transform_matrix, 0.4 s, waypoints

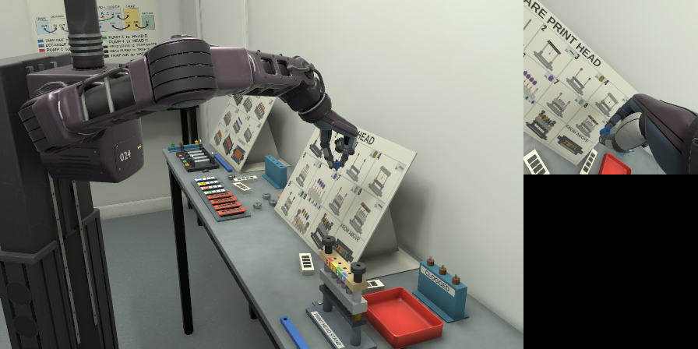R 549 44 247, 0 1 -100, 87 49 0, 2, tips 13 29 105, 13 49 105, 5 37 56, -9 35 50, -18 34 45. Base. Camera 636 -928 559, -23 92 -33, 97 23 -3
matrix: -0.493 0.870 -0.001 0.549 0.870 0.493 0.006 0.044 0.006 0.002 -1.000 0.247; gripper: 0.002; thumb: 0.013 0.029 0.105; index: 0.013 0.049 0.105; middle: 0.005 0.037 0.056; ring: -0.009 0.035 0.050; little: -0.018 0.034 0.045
base: 0.000 0.000 0.000

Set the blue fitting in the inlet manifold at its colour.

matrix: -0.493 0.870 0.001 0.548 0.870 0.493 0.004 0.044 0.003 0.003 -1.000 0.248; gripper: 0.000; thumb: 0.014 0.035 0.103; index: 0.014 0.043 0.104; ring: -0.009 0.035 0.049; little: -0.018 0.034 0.044
base: 0.011 -0.067 -0.140
